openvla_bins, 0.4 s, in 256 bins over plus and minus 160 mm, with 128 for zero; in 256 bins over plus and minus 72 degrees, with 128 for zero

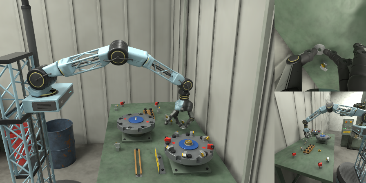R 307 216 1529, 3 95 30, -93 -9 36, 18, tips 0 -22 176, 30 110 169, 0 20 179, -30 107 170. Base. Camera 1595, -3 -95 -31

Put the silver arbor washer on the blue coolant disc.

79 71 106 128 129 128 6 128 128 128 128 122 132 128 128 128 128 123 131 128 128 128
